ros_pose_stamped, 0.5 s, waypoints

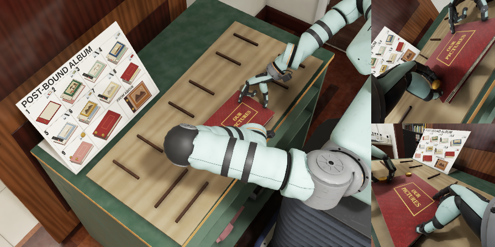R 412 -85 48, -18 54 -82, 94 33 1, 50, tips 14 -5 103, 13 79 106, 6 36 62. L 378 100 51, 3 -1 -100, -97 26 -3, 23, tips 13 -22 104, 20 -57 105, 5 -57 105. Base. Camera -5 711 1226, 38 -42 -82, -80 -60 -6
right_pose: {position: {x: 0.4124, y: -0.0852, z: 0.0484}, orientation: {x: -0.550, y: -0.780, z: -0.177, w: 0.242}}
right_gripper: {position: 0.0502}
right_thumb: {thumb_x: 0.0135, thumb_y: -0.0051, thumb_z: 0.1033}
right_index: {index_x: 0.0128, index_y: 0.0793, index_z: 0.1062}
right_middle: {middle_x: 0.0057, middle_y: 0.0361, middle_z: 0.0620}
left_pose: {position: {x: 0.3779, y: 0.0998, z: 0.0509}, orientation: {x: -0.608, y: 0.794, z: -0.012, w: 0.009}}
left_gripper: {position: 0.0230}
left_thumb: {thumb_x: 0.0129, thumb_y: -0.0217, thumb_z: 0.1038}
left_index: {index_x: 0.0198, index_y: -0.0573, index_z: 0.1051}
left_middle: {middle_x: 0.0053, middle_y: -0.0574, middle_z: 0.1047}
base: {forward: 0.0000, left: 0.0000, turn_left: 0.000}

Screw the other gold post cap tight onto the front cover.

right_pose: {position: {x: 0.4120, y: -0.0853, z: 0.0451}, orientation: {x: -0.551, y: -0.779, z: -0.174, w: 0.243}}
right_gripper: {position: 0.0476}
right_thumb: {thumb_x: 0.0136, thumb_y: -0.0041, thumb_z: 0.1033}
right_index: {index_x: 0.0117, index_y: 0.0761, index_z: 0.1065}
right_middle: {middle_x: 0.0057, middle_y: 0.0361, middle_z: 0.0619}
left_pose: {position: {x: 0.3790, y: 0.0997, z: 0.0511}, orientation: {x: -0.538, y: 0.843, z: -0.012, w: 0.008}}
left_gripper: {position: 0.0013}
left_thumb: {thumb_x: 0.0181, thumb_y: -0.0606, thumb_z: 0.0840}
left_index: {index_x: 0.0168, index_y: -0.0357, index_z: 0.0973}
left_middle: {middle_x: 0.0044, middle_y: -0.0380, middle_z: 0.0961}
base: {forward: 0.0001, left: 0.0000, turn_left: 0.000}
